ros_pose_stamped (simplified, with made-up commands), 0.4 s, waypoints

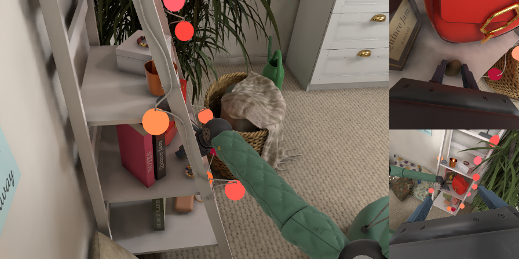R 585 -57 1007, 46 81 -37, 85 -29 44, 110. L 851 407 479, 64 -6 -77, -10 -100 0, 36. Camera 357 1058 1261, 44 -63 -64, -80 -60 4
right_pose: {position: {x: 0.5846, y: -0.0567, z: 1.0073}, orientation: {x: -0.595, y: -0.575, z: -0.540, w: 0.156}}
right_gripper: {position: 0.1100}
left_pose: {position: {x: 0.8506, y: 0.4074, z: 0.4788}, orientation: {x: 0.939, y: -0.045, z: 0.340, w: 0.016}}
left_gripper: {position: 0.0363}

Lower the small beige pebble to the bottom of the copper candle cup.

right_pose: {position: {x: 0.5847, y: -0.0569, z: 1.0072}, orientation: {x: -0.595, y: -0.575, z: -0.540, w: 0.155}}
left_pose: {position: {x: 0.8214, y: 0.3748, z: 0.6284}, orientation: {x: 0.955, y: -0.042, z: 0.294, w: 0.007}}
left_gripper: {position: 0.0266}
